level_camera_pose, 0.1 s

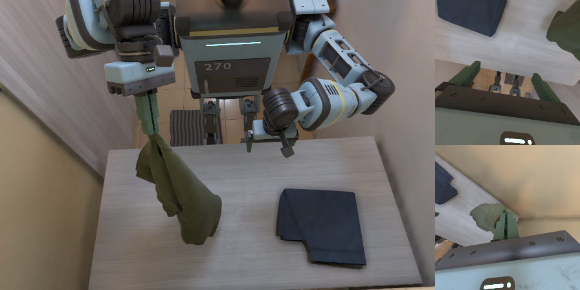R -139 454 277, 3 79 -61, -59 -48 -65, 3. L 130 778 396, 0 100 0, -100 0 -4, 110. Base. Camera 1153, -3 89 46, 100 3 0
R465614319503579439441452435003 L533694349500600500400500496110 B500500500

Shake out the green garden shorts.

R466613318503579438430457443004
